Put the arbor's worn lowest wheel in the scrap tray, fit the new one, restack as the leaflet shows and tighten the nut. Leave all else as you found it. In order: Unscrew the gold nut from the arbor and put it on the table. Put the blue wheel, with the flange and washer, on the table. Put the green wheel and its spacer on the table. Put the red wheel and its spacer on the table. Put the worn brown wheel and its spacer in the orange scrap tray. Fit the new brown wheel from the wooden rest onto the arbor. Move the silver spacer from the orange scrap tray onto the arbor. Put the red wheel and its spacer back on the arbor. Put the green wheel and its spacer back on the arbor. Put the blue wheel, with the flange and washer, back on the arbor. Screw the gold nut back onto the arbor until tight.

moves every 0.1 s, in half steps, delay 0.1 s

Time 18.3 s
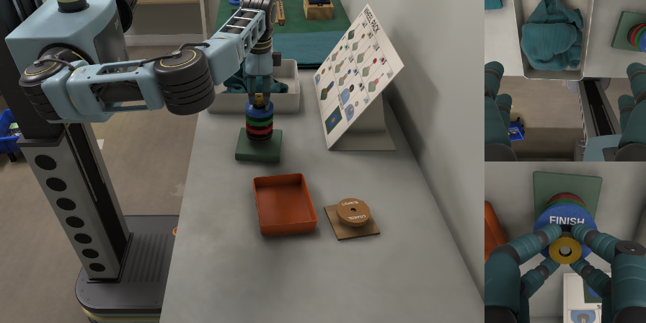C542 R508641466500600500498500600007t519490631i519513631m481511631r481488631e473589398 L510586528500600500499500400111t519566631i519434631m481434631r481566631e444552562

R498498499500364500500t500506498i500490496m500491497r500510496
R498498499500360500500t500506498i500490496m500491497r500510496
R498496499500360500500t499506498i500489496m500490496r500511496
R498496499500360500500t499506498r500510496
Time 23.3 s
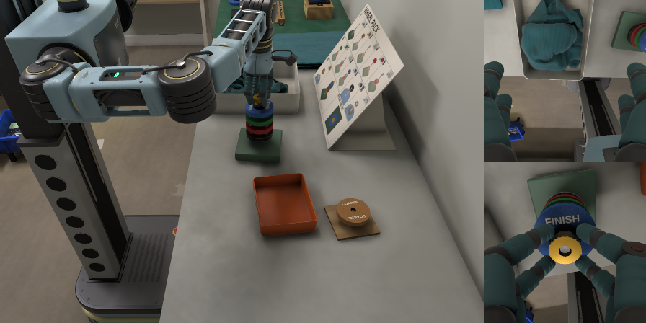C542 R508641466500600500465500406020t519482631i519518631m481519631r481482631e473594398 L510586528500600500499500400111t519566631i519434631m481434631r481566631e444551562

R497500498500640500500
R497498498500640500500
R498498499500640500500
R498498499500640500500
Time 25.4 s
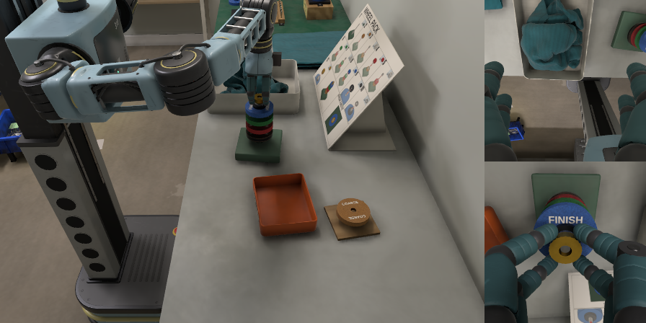C542 R508641466500600500511500599012t519486631i519515631m481515631r481485631e473590398 L510586528500600500499500400111t519566631i519434631m481434631r481566631e444552562

R498500499500454500500i500496499m500497499r500503499
R498498499500410500500t500504498i500492497m500493497r500508497
R498498499500378500500i500492496
R498498499500364500500t500506498i500490496m500492497r500509497
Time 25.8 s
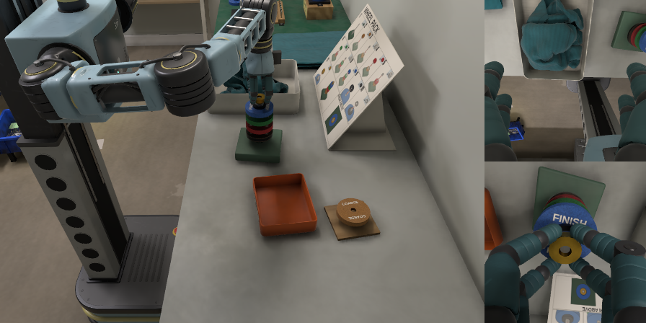C542 R508641466500600500480500598005t519490630i519511631m481510630r481489630e473590398 L510586528500600500499500400111t519566631i519434631m481434631r481566631e444552562

R497498498500360500500i500490496m500492497r500509497
R497498498500360500500t499506498i500489496m500491497r500509496
R498498499500360500500t499506497i500489495m500490496r500510495
R498498499500360500500i500489496r500510496
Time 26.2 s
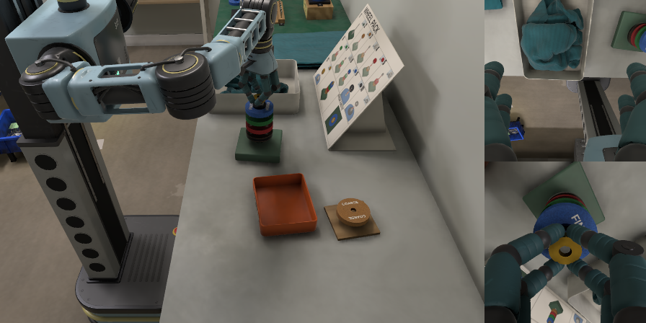C542 R508641466500600500415500552001t519492630i519509630m481509630r481492630e473591398 L510586528500600500499500400111t519566631i519434631m481434631r481566631e444552562

R498498499500360500500m500490496
R498498499500360500500
R498498499500360500500
R498498499500360500500
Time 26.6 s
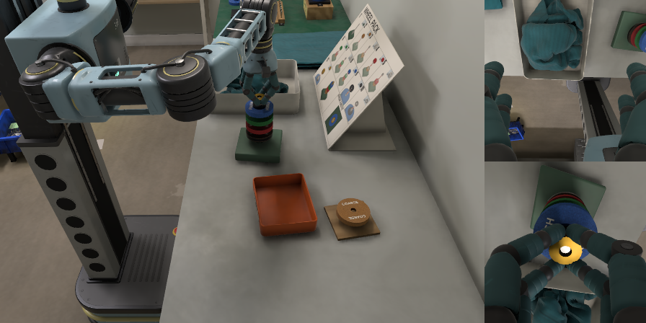C542 R508641466500600500404500473000t519493629i519509630m481508630r481492630e473593398 L510586528500600500499500400111t519566631i519434631m481434631r481566631e444552562

R498498499500360500500
R498498499500360500500
R498498499501360498500
R498498499501360498500
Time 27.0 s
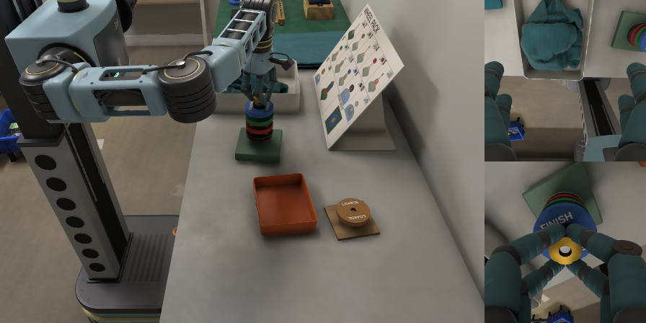C542 R508641466500600499455499411000t519493629i519508630m481508630r481492630e473594398 L510586528500600500499500400111t519566631i519434631m481434631r481566631e444552562

R498498499500360500500
R498498499500358500500
R498498499500358500500t499505498i500491496m500492496r500509496
R498498499500360500500
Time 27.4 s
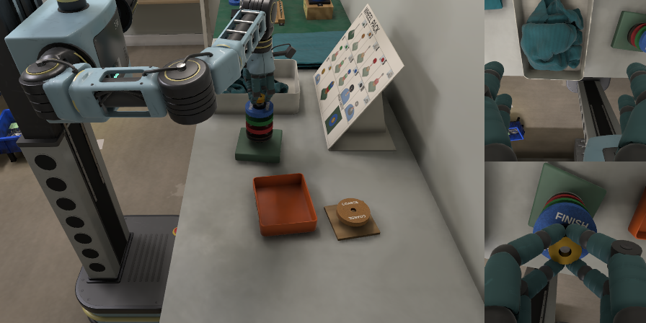C542 R508641466500600500535500406000t519493629i519508630m481508630r481492630e474594398 L510586528500600500499500400111t519566631i519434631m481434631r481566631e444552562

R498498499500360500500
R498498499500360500500
R498498499500360500500t499504498m500492497r500508496
R498498499500360500500
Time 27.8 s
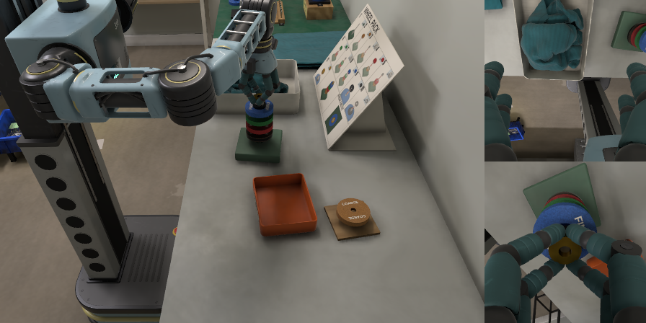C542 R508641466500600500593500462000t519492629i519508630m481508630r481492630e474595398 L510586528500600500499500400111t519566631i519434631m481434631r481566631e444552562

R498498499500360500500
R498498499500360500500t499505498r500509496
R497498498500360500500i500490496m500491496r500510496
R497498498500366500500t499506498
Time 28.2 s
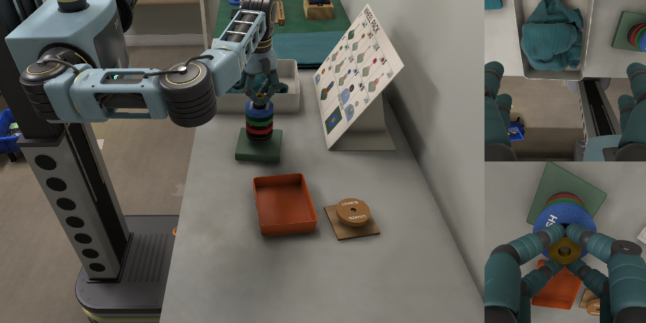C542 R508641466500600500590500543000t519492629i519508630m481508630r481491630e474596398 L510586528500600500499500400111t519566631i519434631m481434631r481566631e444552562

R497498498499404502500
hold
Rt499504499i500491497m500493497r500508497
Rt499501500i500496499m500497499r500503499
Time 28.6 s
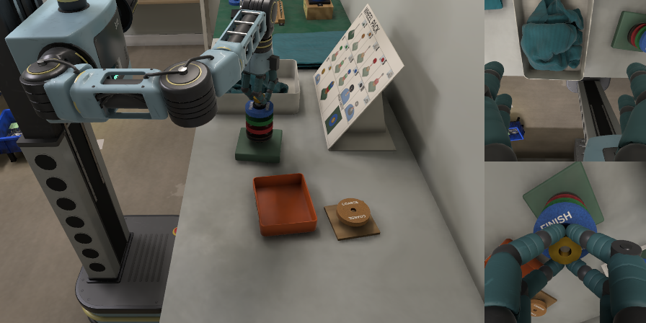C542 R508641466500600500557500582000t519493630i519508630m481508630r481492630e474596398 L510586528500600500499500400111t519566631i519434631m481434631r481566631e444552562

Rt499500500i500497499m500498499
hold
R498500499i500497498m500498499r500502499
Rt500496500i500502499m500502500r500498500
R498500499501524498500t500492501i500507501m500507501r500493501
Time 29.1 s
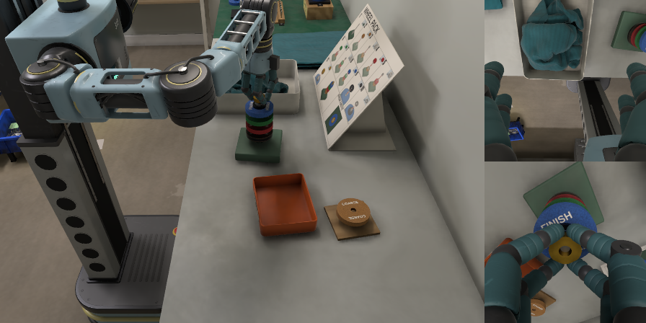C542 R508640466500600500557500582001t519492630i519509631m481509630r481491630e474596398 L510586528500600500499500400111t519566631i519434631m481434631r481566631e444552562

R498500499501568498500t500491501i500509501m500509501r500491501
R497498498500608500500t499492501i500509501m500509501r500491501
R497498498500632500500t499496500i500507500r500493500e500492503
R498498499500638500500t500499500i500502500m500502500r500498500
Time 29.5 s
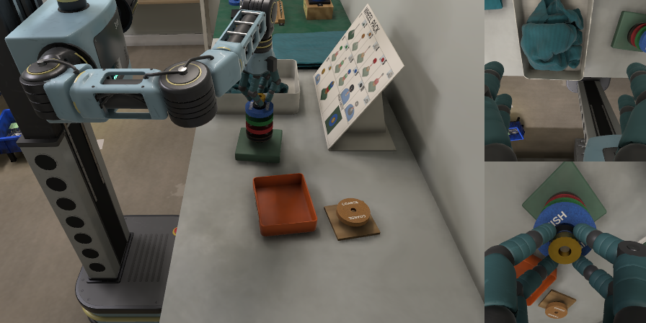C542 R508641466500600500580500560017t519483631i519517631m481516631r481483631e474596398 L510586528500600500499500400111t519566631i519434631m481434631r481566631e444552562

R498500499501640498500
R498498499501640498500
R497498498500640500500i500499500r500501500
R497498498500640500500
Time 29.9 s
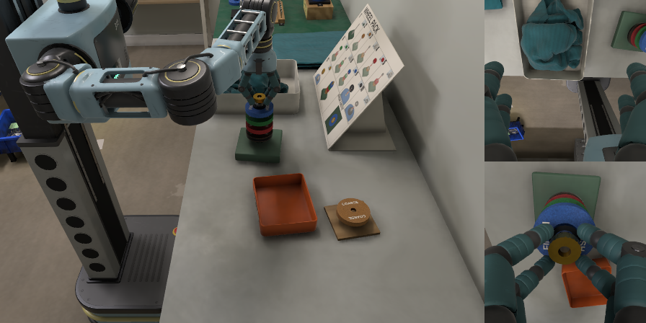C542 R508641466500600500599500483021t519482631i519519631m481519631r481481631e473595398 L510586528500600500499500400111t519566631i519434631m481434631r481566631e444552562

R497500500500640500500
R497500500500640500500
R498500499500640500500
R497498498500640500500
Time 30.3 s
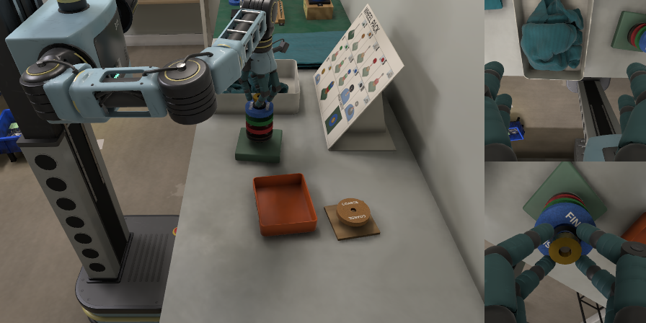C542 R508641466500600500554500416020t519482631i519518631m481519631r481482631e473594398 L510586528500600500499500400111t519566631i519434631m481434631r481566631e444552562

R497498498500640497500
R498498499498640499500
R498498499500640500500
R498500499500640500500
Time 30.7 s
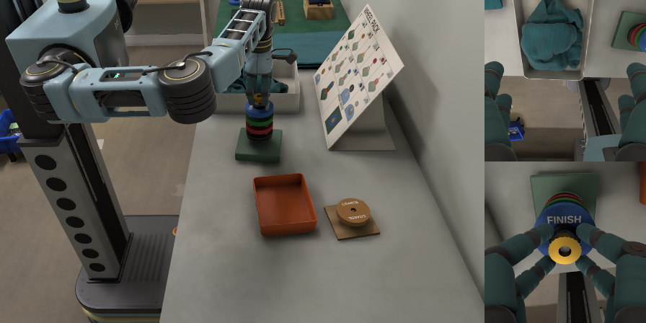C542 R508640466500600500475500403020t519482631i519518631m481519631r481482631e473594398 L510586528500600500499500400111t519566631i519434631m481434631r481566631e444552562

R498500499500642500500
R497500500500640500500e499486502
R497498500500640500500
R496498499500640500500
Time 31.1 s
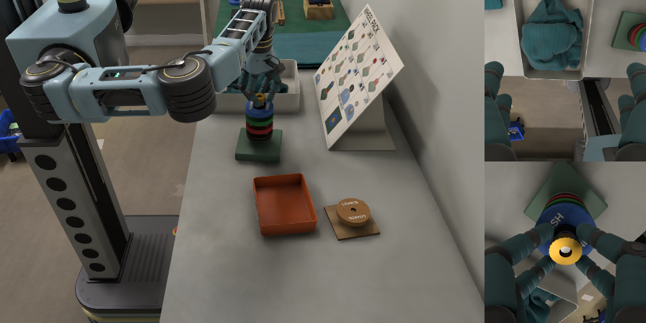C542 R508641466500600500412500453020t519482631i519518631m481519631r481482631e473593398 L510586528500600500499500400111t519566631i519434631m481434631r481566631e444552562

R497498498500640500500
R498500499500640500500
R498500499500640500500
R498498499500640500500
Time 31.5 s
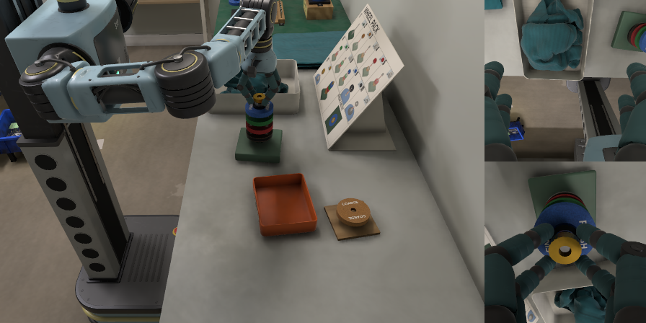C542 R508641466500600500406500533020t519482631i519518631m481519631r481482631e473591398 L510586528500600500499500400111t519566631i519434631m481434631r481566631e444552562

R497498498500640500500
R497498498500640500500
R498500499500640500500
R498500499500616500500
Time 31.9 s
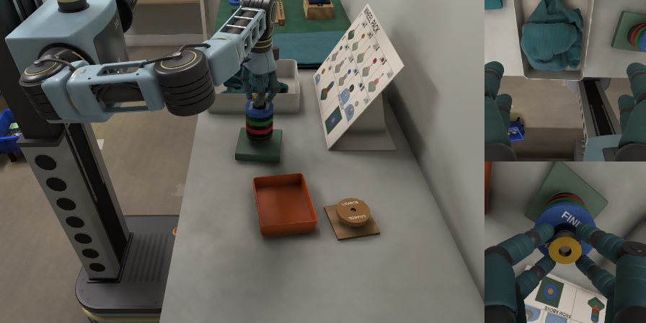C542 R508640466500600500461500592020t519482631i519518631m481519631r481482631e473590398 L510586528500600500499500400111t519566631i519434631m481434631r481566631e444552562

R498498499500572500500
hold
hold
hold
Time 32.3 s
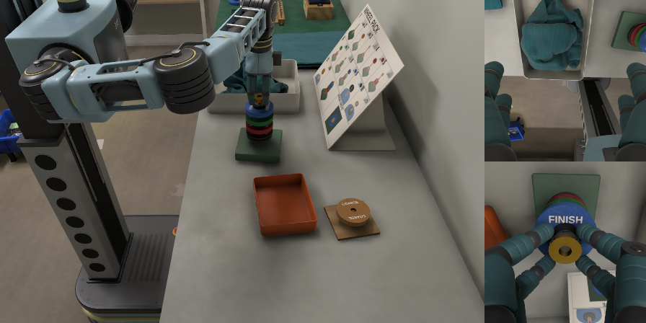C542 R508640466500600500511500599020t519482631i519518631m481519631r481482631e473589398 L510586528500600500499500400111t519566631i519434631m481434631r481566631e444552562

hold
Rt500505500i500495500m500495500r500505500
hold
Rt500505500i500495500m500495500r500505500
R498500499500492500500t500505500i500495500m500495500r500505500
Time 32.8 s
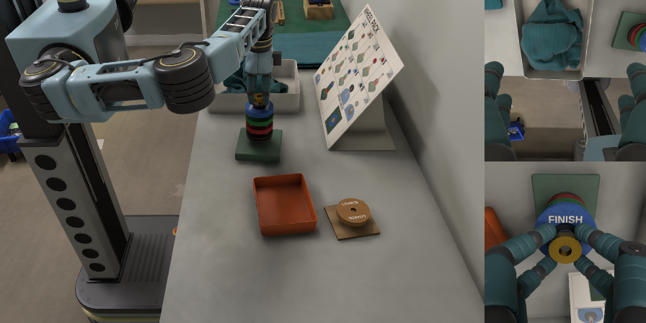C542 R508640466500600500512500599014t519485631i519515631m481516631r481485631e473589398 L510586528500600500499500400111t519566631i519434631m481434631r481566631e444552562

R498500499500454500500t500504499i500494498m500495498r500505498
R498500499500410500500t500506497i500490496m500491496r500510496
R498498499500378500500t500506497i500488495m500490496r500511495
R498498499500364500500t499507497i500487495m500489496r500512495
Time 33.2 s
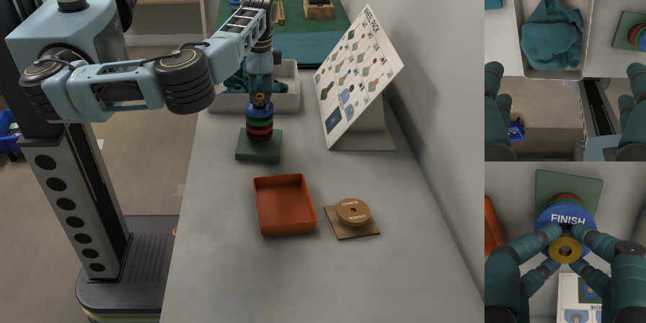C542 R508641466500600500490500599005t519490630i519512631m481510630r481489630e473589398 L510586528500600500499500400111t519566631i519434631m481434631r481566631e444552562

R497498498500360500500m500490496
R497498498500360500500t499506498r500510496
R498498499500360500500
R498498499500360500500
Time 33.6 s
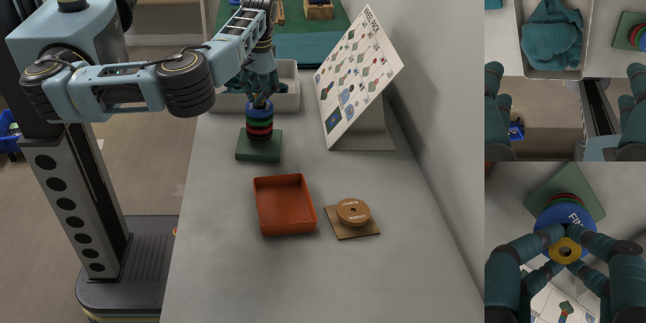C542 R508641466500600500421500561000t519492630i519509630m481508629r481492629e473591398 L510586528500600500499500400111t519566631i519434631m481434631r481566631e444552562

R498498499501360498500
R498498499501360498500
R498498499500360500500
R498498499500360500500
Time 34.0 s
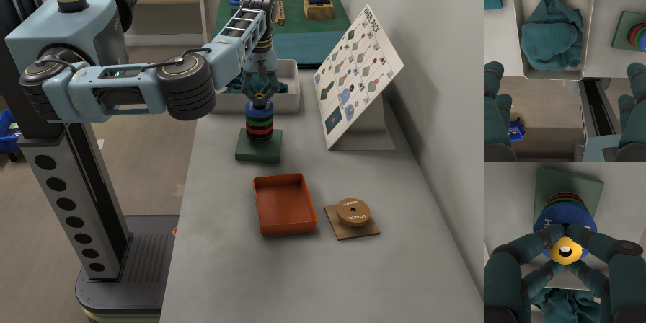C542 R508641466500600500401500484000t519492630i519509630m481508629r481492629e473592398 L510586528500600500499500400111t519566631i519434631m481434631r481566631e444552562

R498498499500358500500
R498498499500360500500
R498498499500360500500
R498498499500360500500
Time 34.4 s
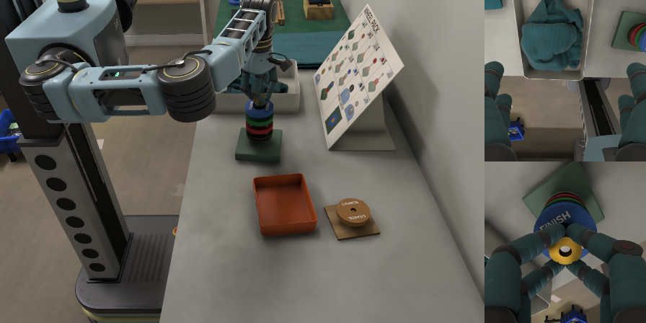C542 R508640466500600500446500416000t519493630i519509630m481508629r481492630e473593398 L510586528500600500499500400111t519566631i519434631m481434631r481566631e444552562

R498498499501360498500m500492497r500508497
R498498499501360498500
R498498499500360500500t499504498i500491496
R498498499500358500500
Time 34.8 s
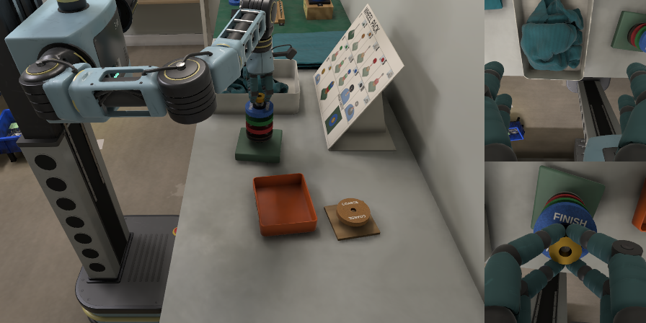C542 R508640466500600500525500403000t519493630i519509630m481508630r481492630e473594398 L510586528500600500499500400111t519566631i519434631m481434631r481566631e444552562

R498498499500358500500t499504499i500492497m500493497r500508497
R498498499500360500500m500494497r500507497
R498498499500360500500
R498498499500360500500t499503499i500493498m500495498r500506498
